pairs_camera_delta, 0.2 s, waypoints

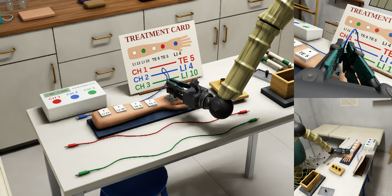R 98 -45 1631, -71 -33 62, 70 -39 60, 10. Camera 885, -3 -86 -51

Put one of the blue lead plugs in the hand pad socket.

position x=+0 y=+6 z=+4 rotation rx=+0.0 ry=+0.0 rz=+0.1 grip=-10
